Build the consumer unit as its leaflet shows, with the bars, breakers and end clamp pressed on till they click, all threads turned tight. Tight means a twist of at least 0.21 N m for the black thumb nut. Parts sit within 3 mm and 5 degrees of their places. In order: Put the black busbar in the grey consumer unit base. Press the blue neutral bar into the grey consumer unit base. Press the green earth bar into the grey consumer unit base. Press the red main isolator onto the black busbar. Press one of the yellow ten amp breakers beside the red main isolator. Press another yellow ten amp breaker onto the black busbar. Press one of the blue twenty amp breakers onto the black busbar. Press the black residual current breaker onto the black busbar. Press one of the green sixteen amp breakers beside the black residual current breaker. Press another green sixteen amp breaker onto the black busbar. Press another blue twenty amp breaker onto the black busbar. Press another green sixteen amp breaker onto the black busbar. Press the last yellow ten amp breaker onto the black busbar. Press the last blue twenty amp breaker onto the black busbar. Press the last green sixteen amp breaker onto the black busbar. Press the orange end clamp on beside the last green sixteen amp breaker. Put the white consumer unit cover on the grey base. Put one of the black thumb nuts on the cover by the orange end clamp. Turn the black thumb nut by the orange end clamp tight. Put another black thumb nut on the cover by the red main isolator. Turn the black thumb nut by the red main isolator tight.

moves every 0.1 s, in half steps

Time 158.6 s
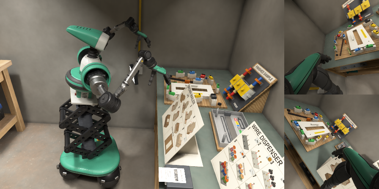C530 R527645546500600499595501531096t515488623i521606624m504606625r487607622l472604602e458652495 L504627673499600500405499468096t515512623i521394624m504394625r487393622l472396602e427613722

hold
R498496501 L500502500
R497488499e500490500 Le496494502
R497476499e497480499 Le493486504
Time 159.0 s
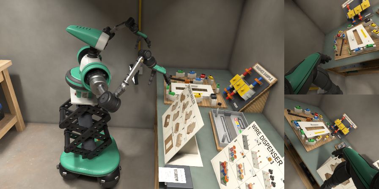C530 R527643546499600499595501531096t515488623i521606624m504606625r487607622l472604602e458651495 L504627673499600500405499469096t515512623i521394624m504394625r487393622l472396602e427613722

R497466499e493466499 Le488478504
R497464499e489458497 Le488474504
R498464501e487452496 Le488472504
R501462502e487448496 Le488470504
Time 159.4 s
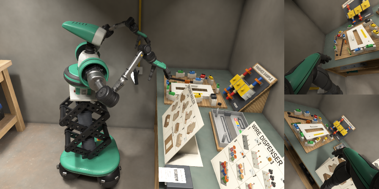C530 R527636546500600499595501531096t515488623i521606624m504606625r487607622l472604602e457643495 L504627673499600500405499469096t515512623i521394624m504394625r487393622l472396602e425607723

R503466501e487450496 L503502501e488474504
R503472501e487456496 L501500502e490478503
R503480501e488466495 Le496486500
Re492478497 L500498500
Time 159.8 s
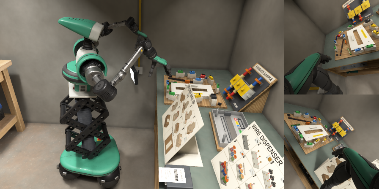C530 R527630546499600499595501531096t515488623i521606624m504606625r487607622l472604602e454633494 L504627673499600500405499468096t515512623i521394624m504394625r487393622l472396602e423603724

hold
hold
hold
R500498500
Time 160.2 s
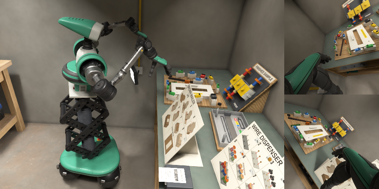C530 R527631546499600499595501531096t515488623i521606624m504606625r487607622l472604602e454632494 L504627673499600500405499469096t515512623i521394624m504394625r487393622l472396602e423603724

hold
hold
Li501500500r500507501l500501501
Li502500500m501500500r500533498l502518507
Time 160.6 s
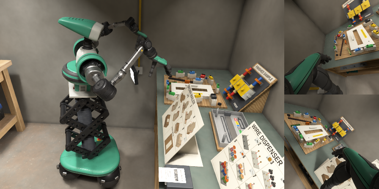C530 R527630546499600499595501531096t515488623i521606624m504606625r487607622l472604602e453632494 L504627673499600500405499469096t515512623i522395624m504394625r488398622l472397603e423602724

Li502500500m502500500r502561474l505549500
Lr502555453l507563474
Lr504531452l505544454
Lr502506471l503515461
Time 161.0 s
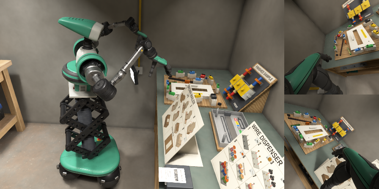C530 R527630546499600499595501531096t515488623i521606624m504606625r487607622l472604602e453632494 L504627673499600500405499469096t515512623i523394624m506394625r490459579l478461581e423602724

Lr500501488l501500482
Lr500500495l501499493
L500498513500492500500t500495501i501508501m500505500r500500497
L500498540500476500500t500490501i501514501m500511500
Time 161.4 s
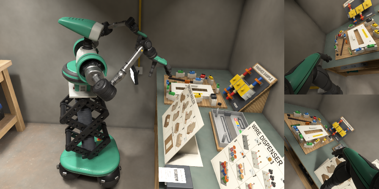C530 R527630546499600499595501531096t515488623i521606624m504606625r487607622l472604602e453632494 L504627674499600500406499465096t515509624i524400625m506397625r490460566l479461560e423602724

L503500577499456498500t500489501i500514501m500512500l500500499
L506506609499438498500t500487500i500511500m500512500e484500508
L509520628500426500500t500488500i500511500m500512500e486500507
L508538631500424500500t500487500i500511500m500512500
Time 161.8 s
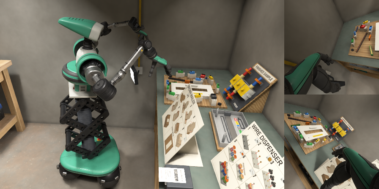C530 R527630546499600499595501531096t515488623i521606624m504606625r487607622l472604602e453632494 L505630696500600499430499428065t515494624i524416626m506413625r490460566l479461560e420603725

L508560622502428499500t500487500i500511500m500512500
L506582609503436501500t500488500i500512500m500512500
L507598593501444502500t500490500i500512500m500512500
L505610580500452500500t500491500i500506500m500511500
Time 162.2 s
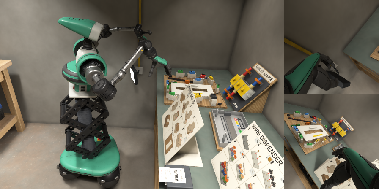C530 R527630546499600499595501531096t515488623i521606624m504606625r487607622l472604602e453632494 L507647717500600499467499406036t515480624i524430626m506428625r490460566l479461560e421609728

L504604565502462499500t500492500i500505500m500505500e506534508
L503582546502474499500t500497500m500504500e505522504
L502552526502484499500i500501500m500501500
L500522509t500494499i499504499m500505499r500500499l500500499
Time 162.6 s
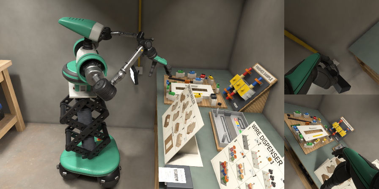C530 R527630546499600499595501531096t515488623i521606624m504606625r487607622l472604602e453632494 L507662726500600500483500401027t515475624i524433626m506433625r490460566l479461560e422614729

Lt500499500i500500499m501501500r499500500
Lt500499500r500500501
Li500498500r500500501
L500500500m500499500
Ll500500501
B503498496
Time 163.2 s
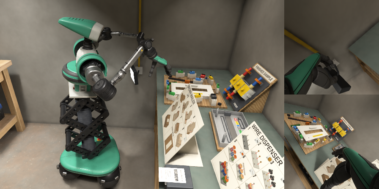C530 R527630546499600499595501531096t515488623i521606624m504606625r487607622l472604602e453632494 L507662726500600501483501401025t515473624i523433625m507433625r490460566l478461559e422615729

B508495488
B515491478
B521487468
B527483460
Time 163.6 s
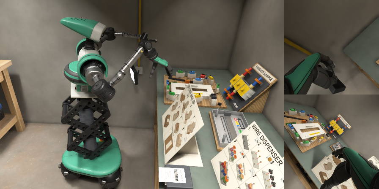C530 R529630538500600499597501526096t515488623i521606624m504606625r487607622l472604602e453632489 L519662718501600500478500402025t515473624i523433625m507433625r490460566l478461560e434615726

B531480452
B535478447
B537476442
B540474439
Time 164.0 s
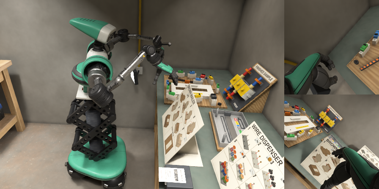C530 R533630515499600499599501511096t515488623i521606624m504606625r487607622l472604602e450632477 L550662695500600500464500407025t515473624i523433625m507433625r490460566l478461560e467615714

B541473436
B541473436
B539474438
B537475443
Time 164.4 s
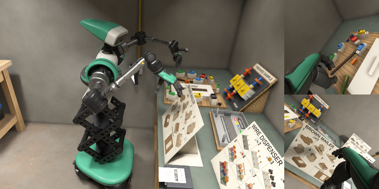C530 R534631485499600500600501493096t515488623i521606624m504606625r487607622l472604602e445632464 L582663659500600500448500415025t515473624i523433625m507433625r490460566l478461560e503615694

B534478447
B530481453
B526484461
B520487470
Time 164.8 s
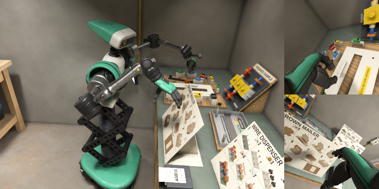C530 R530631465499600500598501481096t515488623i521606624m504606625r487607622l472604602e439632454 L599662632500600501438501422025t515473624i523433625m507433625r490460566l478461560e528615674

B514491479
B507496488
hold
hold
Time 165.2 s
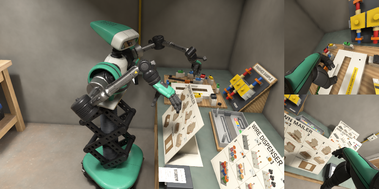C530 R528631456499600500597501476096t515488623i521606624m504606625r487607622l472604602e437632451 L606662619500600501434501425025t515473624i523433625m507433625r490460566l478461560e535615667

hold
hold
hold
L496500522500496500500
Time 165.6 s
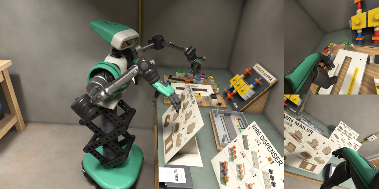C530 R528630457499600500597501476096t515488623i521606624m504606625r487607622l472604602e437632452 L606662620500600500434501425025t515473624i523433625m507433625r490460566l478461560e535615668

L491498552500492500500
L484498587500486500500
L480498607500482500500
L479502618500480500500e450516564
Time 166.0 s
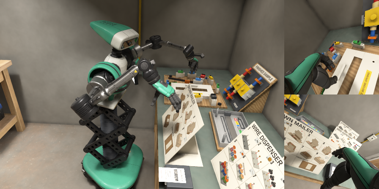C530 R528630457499600500597501476096t515488623i521606624m504606625r487607622l472604602e437632452 L604662632500600500439501421025t515473624i523433625m507433625r490460566l478461560e529617677

L479504618500480500500e446516561
L479516618500480500500e449520553
L479530616501480502500
L479544614501480502500
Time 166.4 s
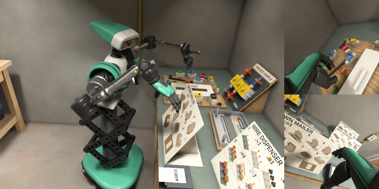C530 R528630457499600500597501476096t515488623i521606624m504606625r487607622l472604602e437631452 L599665659500600500452500412025t515473624i523433625m507433625r490460566l478461560e518621688

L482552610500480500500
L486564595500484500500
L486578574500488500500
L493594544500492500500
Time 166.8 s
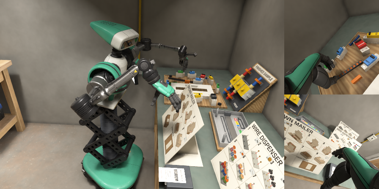C530 R528630457499600500597501476096t515488623i521606624m504606625r487607622l472604602e437631452 L596678679500600500463500407025t515473624i523433625m507433625r490460566l478461560e510628695

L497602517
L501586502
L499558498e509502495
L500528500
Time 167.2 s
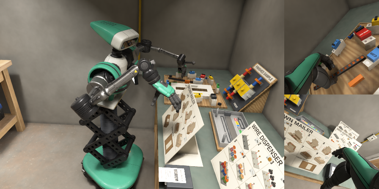C530 R528630457499600500597501476096t515488623i521606624m504606625r487607622l472604602e437632452 L595694681500600500464500407025t515473624i523433625m507433625r490460566l478461560e511631695

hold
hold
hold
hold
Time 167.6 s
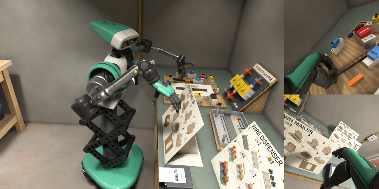C530 R528630457499600500597501476096t515488623i521606624m504606625r487607622l472604602e437632452 L595697681500600500464500407025t515473624i523433625m507433625r490460566l478461560e511630695

hold
L499476498
L499450498
L502432499
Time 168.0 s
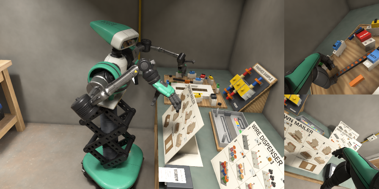C530 R528630457499600500597501476096t515488623i521606624m504606625r487607622l472604602e437632452 L595692681500600500464500407025t515473624i523433625m507433625r490460566l478461560e510630695

L508438498
L522484491
L536538486501498502500
L529566490
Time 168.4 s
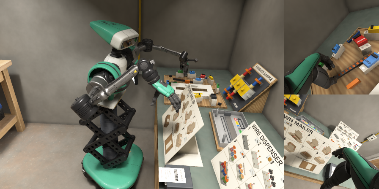C530 R527630457499600500597501476096t515488623i521606624m504606625r487607622l472604602e437632452 L600690679499600500465500406025t515473624i523433625m507433625r490460566l478461560e514629693

L513560495
L500536500
hold
hold
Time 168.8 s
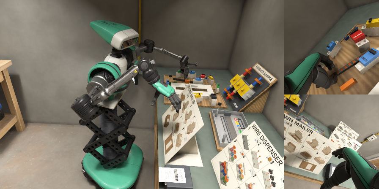C530 R527630457499600500597501476096t515488623i521606624m504606625r487607622l472604602e437632452 L600697679499600500465500406025t515473624i523433625m507433625r490460566l478461560e516630691

hold
L500476500
L500452500e494484505
L500434500
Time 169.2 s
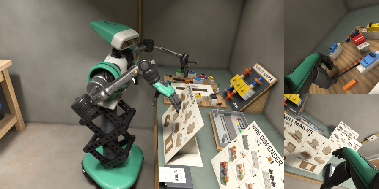C530 R528631457499600500597501476096t515488623i521606624m504606625r487607622l472604602e437631452 L601691679500600500465500406025t515473624i523433625m507433625r490460566l478461560e516629691

L504438498
L515484495500500500500
L525538492
L521566494
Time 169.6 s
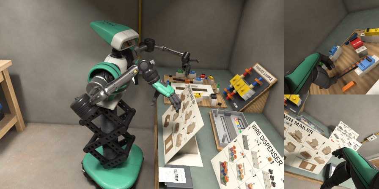C530 R527630457499600500597501476096t515488623i521606624m504606625r487607622l472604602e437631452 L603689678500600500465500406025t515473624i523433625m507433625r490460566l478461560e518627690

L510558497
L500534500499500498500
L497512499
hold
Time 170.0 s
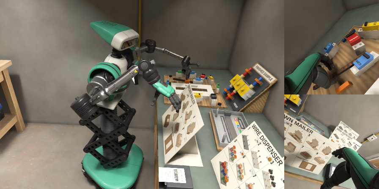C530 R528630457499600500597501476096t515488623i521606624m504606625r487607622l472604602e437631452 L604697677500600500465500406025t515473624i523433625m507433625r490460566l478461560e519629689

L500500500
hold
L503512501
L503522501
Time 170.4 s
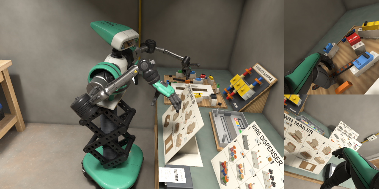C530 R528630457499600500597501476096t515488623i521606624m504606625r487607622l472604602e437631452 L605698678500600500465500406025t515473624i523433625m507433625r490460566l478461560e520629689

L500528500
L500524500
L500514500
hold
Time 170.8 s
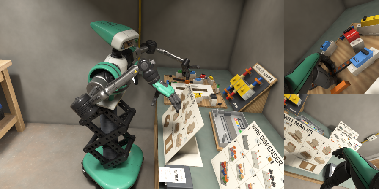C530 R528630457499600500597501476096t515488623i521606624m504606625r487607622l472604602e437631452 L605702677500600500465500406025t515473624i523433625m507433625r490460566l478461560e521631688

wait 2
L498500501
Lt500495500i500503500m500505500
hold
Li500503500m500505500
Lt500496500i500504500m500505500
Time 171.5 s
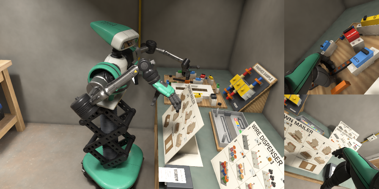C530 R528630457499600500597501476096t515488623i521606624m504606625r487607622l472604602e437631452 L605702678500600500465500406016t515468624i523436625m507438625r490460566l478461560e520631688

Lt500496500m500505500
Lt500496500i500504500m500505500
Lt500498500i500504500m500505500
Lt500501500m500500499
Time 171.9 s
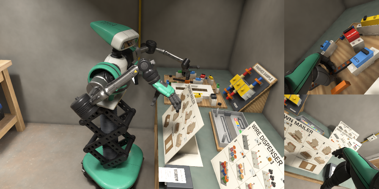C530 R528630457499600500597501476096t515488623i521606624m504606625r487607622l472604602e437631452 L605702678500600500465500406010t515466625i523440625m507442626r490460566l478461560e520631688

Li500504500
Li500504500
Lt500498499i500501500
Lt500490497i500502499m499504499r500500499l501500499
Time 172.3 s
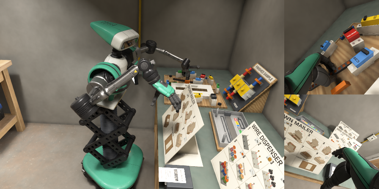C530 R528630457499600500597501476096t515488623i521606624m504606625r487607622l472604602e437631452 L605702678500600500465500406010t515468625i524443625m507442625r490460566l478461560e520631688

Lt501482495i499505498m499507498r500500497l501500497
Lt502479492i498509496m499509496
Lt502481493r500500497l501500497
Lt502481493i498510496m500510495r500500497l501500497
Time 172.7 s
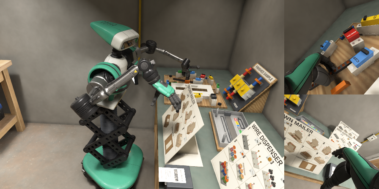C530 R528630457499600500597501476096t515488623i521606624m504606625r487607622l472604602e437631452 L605702678500600500465500406007t515465624i523443625m506443625r490460563l479461557e520631688

Lr500500497
Lr500500497l500500498
L500488500r500500497l500500498
L500470500
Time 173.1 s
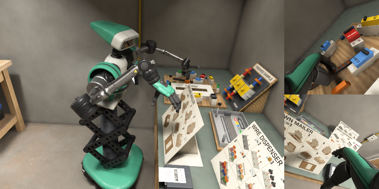C530 R528630457499600500597501476096t515488623i521606624m504606625r487607622l472604602e437631452 L605701678500600500465500406007t515465624i523443625m507443625r490460559l479461554e520631688

L500442500r500499497l500499498e493480504
L498414501
L500392500
L498388501503502501500
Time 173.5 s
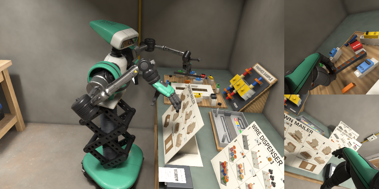C530 R528630457499600500597501476096t515488623i521606624m504606625r487607622l472604602e437632451 L605684678500600500465500406007t515465624i523443625m507443625r490459557l479460552e518627689

L505382504504506500500r499499499l500499499
L509382509505508497500
L522406525511518495500
L542450546521536489500r500498499
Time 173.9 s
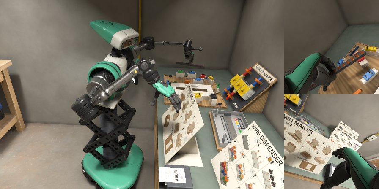C530 R528630457499600500597501476096t515488623i521606624m504606625r487607622l472604602e437632451 L608663681503600506456507411007t515465624i523443625m507443625r490458556l478459551e517623690

L550486558527542486500
L542500551524536486500
L525500532514524488500
L511500512
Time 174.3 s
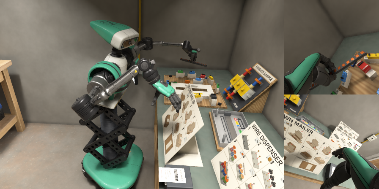C530 R528630457499600500597501476096t515488623i521606624m504606625r487607622l472604602e437632451 L616662691514598517438522424007t515465624i523443625m507443625r490457556l478459551e514625692

L503500501503504496500
hold
L500500500
hold
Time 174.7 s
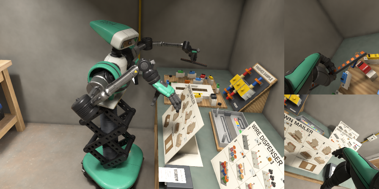C530 R528630457499600500597501476096t515488623i521606624m504606625r487607622l472604602e437632451 L616663690515597518438523425007t515465624i523443625m507443625r490457556l478459551e513625693

hold
hold
B499501495
B499501487
B498502476
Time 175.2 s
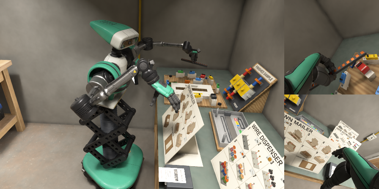C530 R526630456499600500597501474096t515488623i521606624m504606625r487607622l472604602e435632452 L618663688515597518437523426007t515465624i523443625m507443625r490457556l478459551e515625692

B498503467
B497504457
B497505448
B496505440
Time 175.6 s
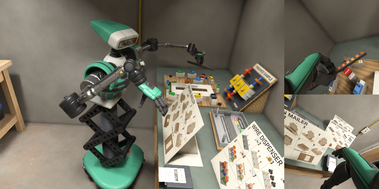C530 R510630450499600500593501464096t515488623i521606624m504606625r487607622l472604602e420632456 L628663670517597516429523434007t515465624i523443625m507443625r490457556l478459551e526625686

Lt503482494m498510495l500499500 B495506434
B495507428
B495508422
B495508418
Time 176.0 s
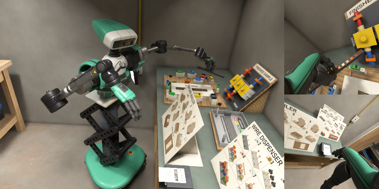C530 R486630444499600500586501448096t515488623i521606624m504606625r487607622l472604602e394632467 L640662640519597513418523447007t516465624i523443625m505444624r490457556l478458551e545625671

B495507415
B495508414
B494508413
B494508414
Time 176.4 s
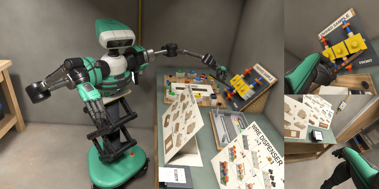C530 R446631443499600500568501427096t515488623i521606624m504606625r487607622l472604602e368632487 L648663591522597507407523471007t516465624i523443625m505444624r490457556l478458551e562625649

Lt501481493 B494507416
B495507419
B495507423
B496507429
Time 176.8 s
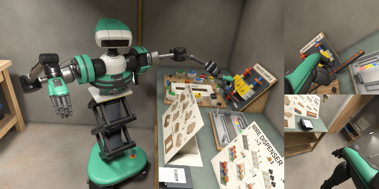C530 R413630451499600500550501413096t515488623i521606624m504606625r487607622l472604602e347632512 L643662548523597502403523493007t515465624i523443625m505444624r490457556l478458551e573625624

B496506436
B496505443
B496504451
B497504460
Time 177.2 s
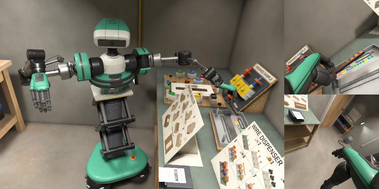C530 R391630461499600501535501406096t515488623i521606624m504606625r487607622l472604602e336632532 L634663519523597498403523509007t515465624i523443625m505444624r490457556l478458551e578625605

B498503470
B499502480
B499501490
hold
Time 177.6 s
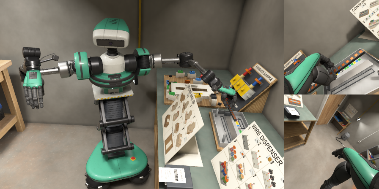C530 R383630466499600501528501404096t515488623i521606624m504606625r487607622l472604602e333632541 L629663508523597497404523516007t515465624i523443625m505444624r490457556l478458551e579625598

hold
Lt500481493
hold
hold
